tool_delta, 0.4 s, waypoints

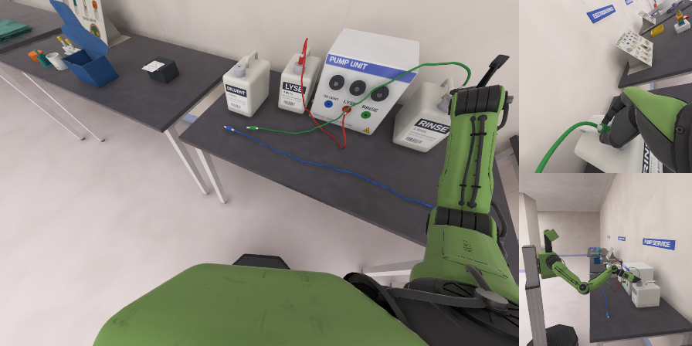R 620 318 495, 17 37 91, 96 14 -24, 4, tips 10 33 124, 16 60 126, 6 45 62, -10 43 56. Base. Head 4 58. Camera 548, 0 85 53, 100 0 0

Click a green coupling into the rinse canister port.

R497506499497489495496t502513496i501489496m500500500r500500500 B500500500
